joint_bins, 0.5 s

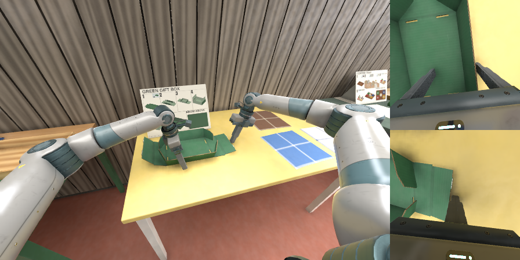R joints 95 59 -100 84 -74 77 -154, 644 -422 16, 2 25 -97, -7 -97 -25, 0. L joints 82 9 -82 87 85 -84 -16, 603 -105 16, 0 -23 -97, -100 6 -1, 119. Torso joints 554. Base. Head -17 35. Camera 137 -28 516, 78 -24 -58, -30 -95 0

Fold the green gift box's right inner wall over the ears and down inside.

130 130 129 127 138 126 124 1 128 128 128 128 128 128 128 238 129 128 128 128 128 128
